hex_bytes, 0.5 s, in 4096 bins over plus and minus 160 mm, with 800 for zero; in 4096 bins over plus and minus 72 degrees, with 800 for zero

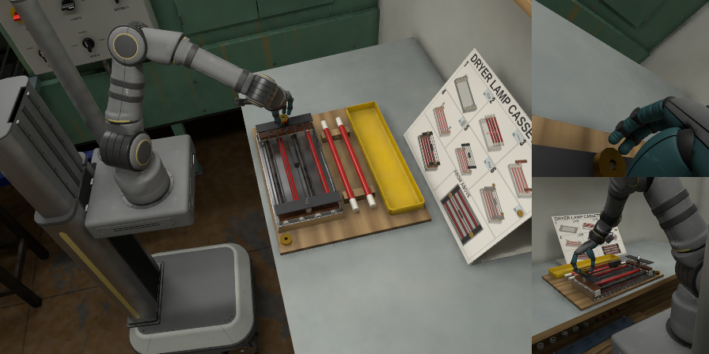R -75 905 932, -1 100 0, 43 0 90, 35, tips 13 16 105, 20 63 105, 5 63 105. Base. Camera 1009, -11 78 62, 99 13 0

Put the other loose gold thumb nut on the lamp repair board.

8017FA7EE804806DF98ED800800800800800800800800800800800800
